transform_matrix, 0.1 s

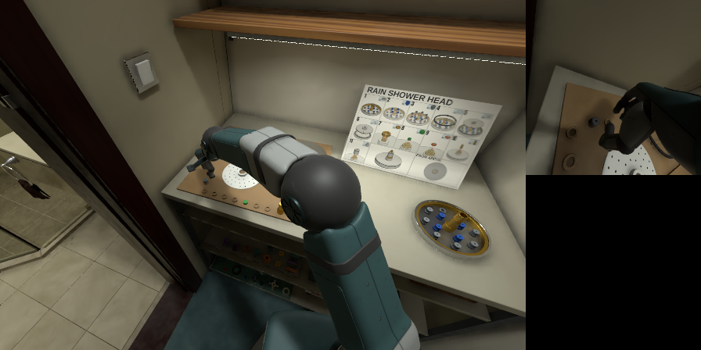R 484 517 53, 1 1 -100, 65 76 2, 13, tips 18 27 106, 17 67 108, 6 43 74. Base. Camera 18 193 581, 68 17 -72, 24 -97 0
matrix: -0.757 0.653 0.009 0.484 0.653 0.757 0.014 0.517 0.002 0.017 -1.000 0.053; gripper: 0.013; thumb: 0.018 0.027 0.106; index: 0.017 0.067 0.108; middle: 0.006 0.043 0.074
base: 0.000 0.000 0.000

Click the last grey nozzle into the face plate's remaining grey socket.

matrix: -0.757 0.654 0.010 0.484 0.654 0.756 0.013 0.517 0.001 0.017 -1.000 0.053; middle: 0.006 0.044 0.074
